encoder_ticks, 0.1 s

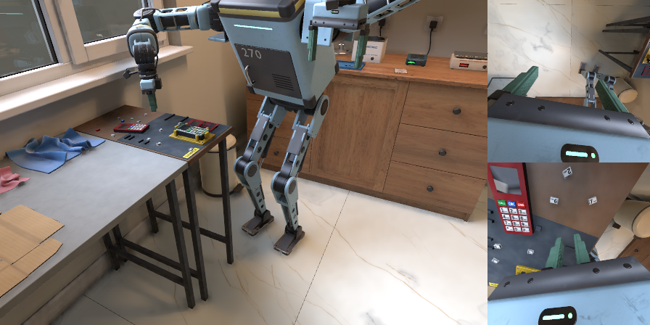R joints 114 66 -102 120 -100 77 -81, 423 -312 816, 0 1 -100, -69 -72 0, 21. L joints 32 117 13 117 122 -92 30, 365 415 1094, 0 0 -100, 0 -100 0, 110. Torso joints 386. Base. Camera 1106 766 1288, -64 -56 -52, -65 76 -3
3342,2795,892,3414,914,2924,1132,21,2415,3381,2198,3378,3433,1004,2386,110,386,0,0,2048

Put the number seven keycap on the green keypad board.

3348,2868,862,3388,913,2892,972,21,2416,3382,2199,3376,3435,1002,2385,110,385,0,0,2048
